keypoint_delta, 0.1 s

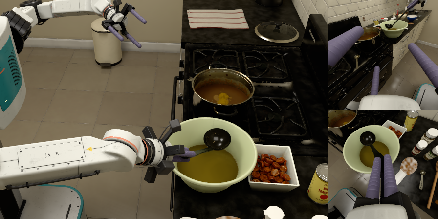R 72 753 710, 69 54 47, 72 -58 -39, 11. L -109 740 1343, 62 16 -77, -76 -13 -64, 116. Camera 989, 1 64 77, 100 -1 0

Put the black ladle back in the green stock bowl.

R498542495508491497493503505 L500500500500500500500500500
